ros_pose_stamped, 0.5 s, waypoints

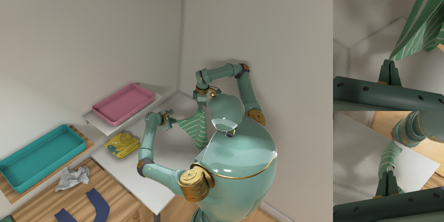R 340 -186 1174, -1 -1 -100, -62 78 0, 3. L 493 -155 997, -9 -80 -59, -75 45 -49, 2. Base. Camera -213 731 2106, 49 -56 -67, -75 -66 1
right_pose: {position: {x: 0.3396, y: -0.1864, z: 1.1742}, orientation: {x: 0.329, y: -0.944, z: 0.002, w: 0.005}}
right_gripper: {position: 0.0025}
left_pose: {position: {x: 0.4931, y: -0.1553, z: 0.9975}, orientation: {x: 0.347, y: -0.821, z: 0.395, w: 0.222}}
left_gripper: {position: 0.0019}
base: {forward: 0.0000, left: 0.0000, turn_left: 0.000}

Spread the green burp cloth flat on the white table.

right_pose: {position: {x: 0.3297, y: -0.1852, z: 1.1744}, orientation: {x: 0.426, y: -0.905, z: -0.002, w: 0.004}}
right_gripper: {position: 0.0000}
left_pose: {position: {x: 0.5124, y: -0.1589, z: 1.0304}, orientation: {x: 0.269, y: -0.877, z: 0.369, w: 0.151}}
left_gripper: {position: 0.0009}
base: {forward: -0.0001, left: 0.0000, turn_left: 0.000}
